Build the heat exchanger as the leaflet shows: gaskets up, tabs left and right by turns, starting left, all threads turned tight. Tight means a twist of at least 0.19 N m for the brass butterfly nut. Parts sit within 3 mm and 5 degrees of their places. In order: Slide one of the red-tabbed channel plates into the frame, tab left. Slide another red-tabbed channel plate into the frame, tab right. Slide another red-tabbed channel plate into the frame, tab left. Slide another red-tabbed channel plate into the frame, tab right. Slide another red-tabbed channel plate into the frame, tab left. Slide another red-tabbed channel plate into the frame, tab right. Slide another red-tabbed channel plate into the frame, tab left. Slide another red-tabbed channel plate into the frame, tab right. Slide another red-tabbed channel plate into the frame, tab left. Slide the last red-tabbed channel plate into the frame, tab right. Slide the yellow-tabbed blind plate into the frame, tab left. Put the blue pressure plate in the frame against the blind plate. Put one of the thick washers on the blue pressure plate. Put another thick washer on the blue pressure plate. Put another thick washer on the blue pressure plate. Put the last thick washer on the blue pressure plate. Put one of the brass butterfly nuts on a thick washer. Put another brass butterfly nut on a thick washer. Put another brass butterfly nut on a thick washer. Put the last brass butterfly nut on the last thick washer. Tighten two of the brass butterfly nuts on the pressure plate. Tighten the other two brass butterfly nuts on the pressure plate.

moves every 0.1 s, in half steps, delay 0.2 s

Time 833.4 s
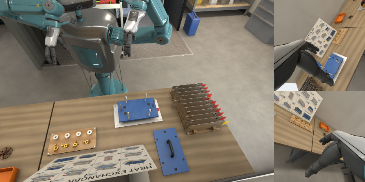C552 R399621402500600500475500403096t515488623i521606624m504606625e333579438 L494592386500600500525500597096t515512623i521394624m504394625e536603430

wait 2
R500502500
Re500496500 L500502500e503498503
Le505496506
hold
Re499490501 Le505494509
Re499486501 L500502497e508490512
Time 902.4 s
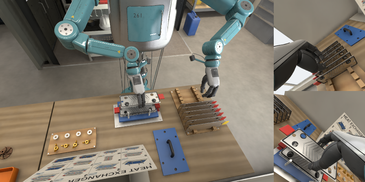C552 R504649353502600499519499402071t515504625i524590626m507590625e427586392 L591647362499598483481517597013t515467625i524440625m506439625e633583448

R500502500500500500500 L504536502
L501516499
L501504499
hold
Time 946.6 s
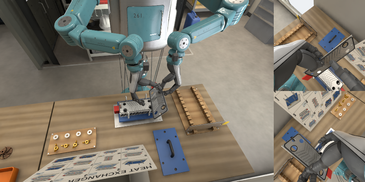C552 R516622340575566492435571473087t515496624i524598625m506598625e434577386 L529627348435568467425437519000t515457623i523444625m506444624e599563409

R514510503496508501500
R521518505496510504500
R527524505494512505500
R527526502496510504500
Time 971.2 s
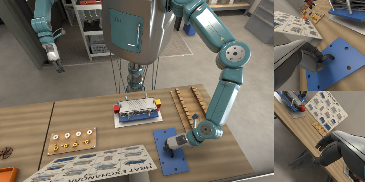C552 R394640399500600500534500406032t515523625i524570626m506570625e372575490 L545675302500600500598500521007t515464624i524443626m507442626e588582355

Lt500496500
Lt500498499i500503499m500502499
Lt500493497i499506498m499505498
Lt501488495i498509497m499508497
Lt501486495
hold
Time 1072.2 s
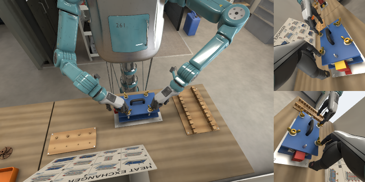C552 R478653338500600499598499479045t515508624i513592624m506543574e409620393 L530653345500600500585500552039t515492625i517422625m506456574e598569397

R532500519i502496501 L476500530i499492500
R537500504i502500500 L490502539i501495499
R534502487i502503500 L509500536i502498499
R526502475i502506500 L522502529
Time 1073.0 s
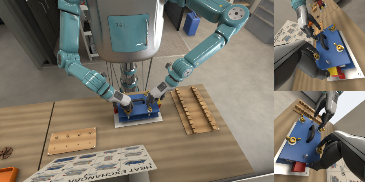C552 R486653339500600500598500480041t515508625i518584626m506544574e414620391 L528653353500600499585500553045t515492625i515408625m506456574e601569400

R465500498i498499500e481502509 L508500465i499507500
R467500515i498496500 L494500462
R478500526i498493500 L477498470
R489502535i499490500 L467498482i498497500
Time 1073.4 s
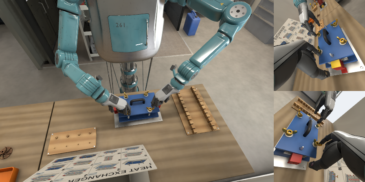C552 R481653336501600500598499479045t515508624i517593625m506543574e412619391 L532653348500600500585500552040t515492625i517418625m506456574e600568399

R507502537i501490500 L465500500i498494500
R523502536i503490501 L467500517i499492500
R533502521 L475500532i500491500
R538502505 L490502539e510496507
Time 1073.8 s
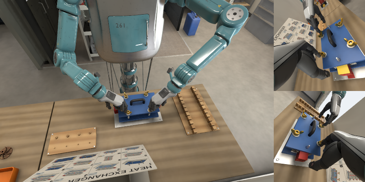C552 R479653342500600499598500478041t515508624i513584625m506543574e409622396 L526653344500600499585500553039t515492625i514419625m506456574e595568395

R534500487i502503500 L509500536i502498500
R526502475i502505500 L523500528
R508500465i501509500 L534502512i502504500
R493500460i499511501 L538502497i501506500
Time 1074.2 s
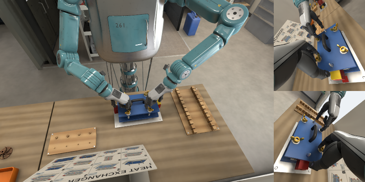C552 R485653342500600500598500479037t515508625i517575625m506544574e414621393 L525653351500600499585500553045t515492625i514409625m506456574e599568398

R477500467i499507500 L532502481i501507500
R467500479 L521500469i500507500
R465500498i498500500 L507500463i499506500
R467500515i498496500 L491498462
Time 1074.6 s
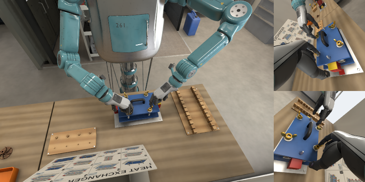C552 R484653336500600500598500480044t515508625i518590625m506544574e413620391 L531653351500600500585500552043t515492625i517413625m506456574e600566399

R477502525i498493500 L477498470
R489502535i499490501 L467500482i498497501
R507502537i501490501 L465500500i498494501
R523502536i503491501 L467500517i498492501e485494487
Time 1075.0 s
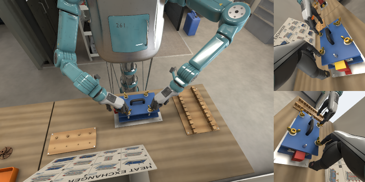C552 R478653339500600499598499478045t515508624i513592624m506543574e408620394 L529653345500600500585500552038t515492625i516422625m506456574e596567395

R533502521i503495500 L476500530i500492500
R538500505 L490500539
R536500488i502502500 L510500537i502498500
R529498475i502505500 L525500529503502500500i503501500
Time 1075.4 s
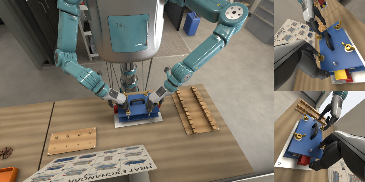C552 R482653343500600500598500478038t515508624i514579625m506543574e411622395 L524653348500600499585500553043t515492625i513412626m506456574e595567395

R514498471500512500500i500508500 L534500512503512500500i503504500e515480510
R501498469500526500500i499509500 L540500493501524499500i502507500e508488506
R489500477500534500500i498507500 L537498476499532499500i501507500e507510507
R479498484499538501500i498505500 L532498464499536499500i499508500
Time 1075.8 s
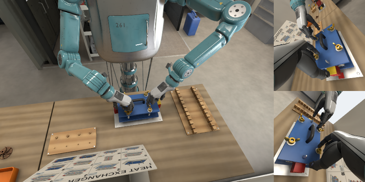C552 R487653339500600501596500474040t515508625i517582625m506544574e415621393 L529653353500600500588500548045t515492625i516409625m506456574e599565397

R474498484499540501500 L531500454500538500500i499511500
R469498479499542501500i495499500 L533498447500536500500i497514501
R471500475497534503500i493495500 L528498451497524500500i495518501
Ri490491500 L521498464497508500500i493522501
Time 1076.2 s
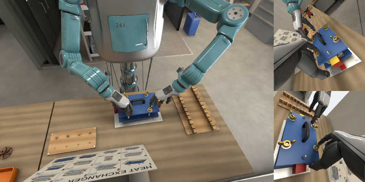C552 R484653339501600502588500452046t515508624i523593625m506544574e414624398 L534653348500600501598499521048t515492625i522404624m506456574e597573397

R479500475i489487500 Li491525500
Ri488485500e501500507 Li491528500
R481500474499512501500i487482500 Li491530499
Ri487480500 Li491532499
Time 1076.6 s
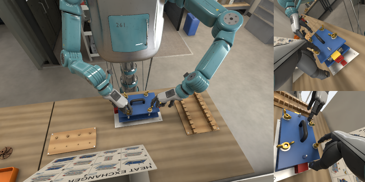C552 R483653339501600501584500446047t515508624i525596625m506544574e414625399 L535653346500600502600500510048t515492625i523402624m506456574e595575396

Ri487478499 Li492534498
R479500475i487477499 L518498472i493536497
R492500486i488475498 L506498483i494537497
R507500496i489474498 L493498498i494538496
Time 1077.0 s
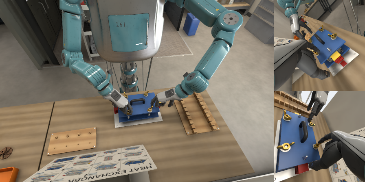C552 R484653340501600502584500446046t515508624i522594625m506544574e415625399 L534653347500600502600500509047t515492625i521404625m506456574e595575396

R516498502i491474498 L490496507i496536495
R515494505497510503500i494477497 L491492508
R507484507i497482497 L484484518i498490502e507476499
R501474507t500501500 L488472511t500495500i498479504e507472499
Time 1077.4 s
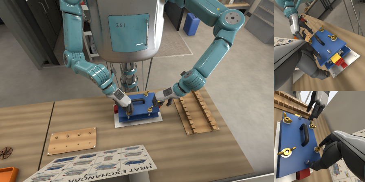C552 R488653341500600501582500443039t515508624i513579625m506543574e418626400 L532653348500600500599500512029t515492625i516441622m506456574e597573397

R501468501t501495500i495507501 L496468504t500501500i498474503
R503464500t500489500i497524502 L501466501500498500500t501508500i500478501
R481454507t500489500i499523501 L510458507500490500500t500513500i501482501
R456442514i501517500 L516448517500478500500i501489500
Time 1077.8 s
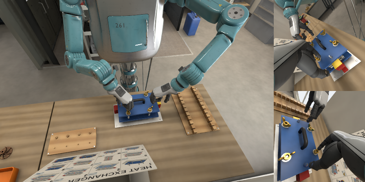C552 R489648342500600500581500441038t515506625i514574625m506543574e419626399 L530647350501600500599499514039t515491625i514418625m506456574e598567397

R424444522i503508500 L530452529500462500500
R402454530500498500500 L543462539500448500500
R391462534 L547470547501442501500e549462567
R394466534e418482536 L544470549501440501500e551484578
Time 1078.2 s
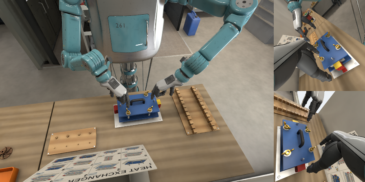C552 R477636345500600500581500441059t515496625i515596626m506544574e408624400 L535638354501600499594499534058t515503625i515404626m506456574e607557406

R417474526501498501500e438486528 L544472547501442501500
R444484517 L544474541501444501500
R473490506 L535478528500456500500
L523488519500472500500
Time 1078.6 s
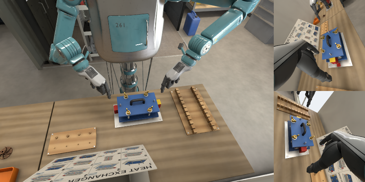C552 R457630351500600500582500442059t515496625i515597626m506544574e394620406 L545631365500600500571500570058t515503625i515403625m506456574e617556423

L511496509500486500500
hold
L500500500
hold
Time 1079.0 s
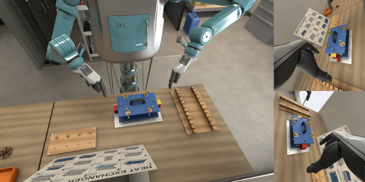C552 R455629352500600500582500443059t515496625i515597626m506544574e394620406 L549629369500600500557500582058t515503625i515403625m506456574e619557429

hold
hold
hold
hold
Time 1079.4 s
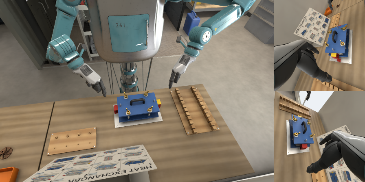C552 R455629352500600500582500443059t515496625i515597626m506544574e394620406 L549629369500600500557500582058t515503625i515403625m506456574e619557429

hold
hold
hold
hold
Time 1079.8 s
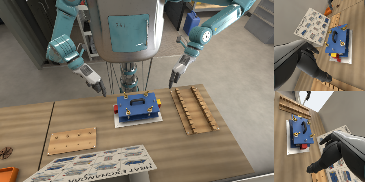C552 R455629352500600500582500443059t515496625i515597626m506544574e394620406 L549629369500600500557500582058t515503625i515403625m506456574e619557429

done
